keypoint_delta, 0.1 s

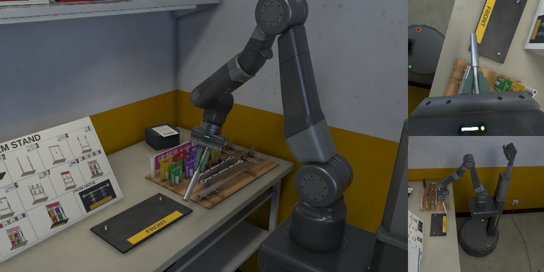R -7 579 1131, -26 95 -18, -94 -21 27, 11. Base. Camera 708, 0 38 92, 100 -1 0

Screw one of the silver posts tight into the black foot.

R458489467496503530516507520 B500500500
